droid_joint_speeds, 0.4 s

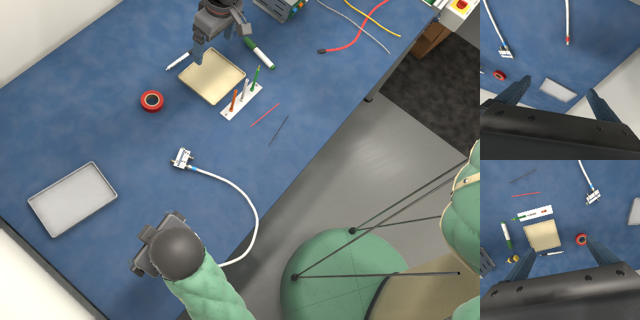R joints 88 28 -101 98 89 -76 77, 770 -1 261, -2 6 -100, 12 99 6, 97. L joints -1 33 8 124 40 -96 15, 625 428 175, 39 -13 -91, 1 99 -14, 108. Torso joints 844. Camera 457 594 1112, 11 -41 -90, -83 -54 14

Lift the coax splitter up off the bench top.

[-0.30, 0.03, 0.15, -0.08, 0.21, 0.46, 0.92, 0.43, 0.11, -0.06, -0.13, -0.01, -0.14, -0.11, 0.19, 0.61, 0.001]
